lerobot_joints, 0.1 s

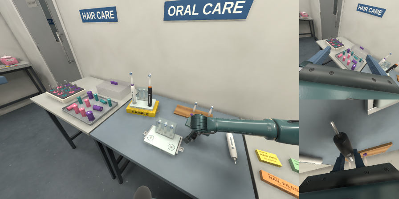R joints 77 51 -102 110 -146 83 -70, 511 -297 44, 51 -39 -76, 63 78 2, 27. L joints 6 49 48 134 -125 79 15, 413 464 392, 97 11 -19, 12 -99 4, 110. Torso joints 376. Base. Head -3 34. Camera 118 -5 522, 82 -4 -57, -5 -100 0
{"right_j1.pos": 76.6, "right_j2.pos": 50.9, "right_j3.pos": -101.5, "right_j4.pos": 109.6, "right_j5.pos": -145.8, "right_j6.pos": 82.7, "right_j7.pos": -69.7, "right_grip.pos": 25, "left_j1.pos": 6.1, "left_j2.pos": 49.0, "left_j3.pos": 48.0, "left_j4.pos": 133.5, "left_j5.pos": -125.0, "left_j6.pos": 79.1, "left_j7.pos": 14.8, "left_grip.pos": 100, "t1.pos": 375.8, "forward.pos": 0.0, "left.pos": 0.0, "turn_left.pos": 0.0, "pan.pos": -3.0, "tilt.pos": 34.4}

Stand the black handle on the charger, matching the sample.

{"right_j1.pos": 77.1, "right_j2.pos": 52.2, "right_j3.pos": -99.0, "right_j4.pos": 113.4, "right_j5.pos": -145.1, "right_j6.pos": 86.5, "right_j7.pos": -63.2, "right_grip.pos": 0, "left_j1.pos": 6.1, "left_j2.pos": 49.0, "left_j3.pos": 48.0, "left_j4.pos": 133.5, "left_j5.pos": -125.0, "left_j6.pos": 79.1, "left_j7.pos": 14.8, "left_grip.pos": 100, "t1.pos": 375.8, "forward.pos": 0.1, "left.pos": -0.1, "turn_left.pos": 0.0, "pan.pos": -3.0, "tilt.pos": 34.4}
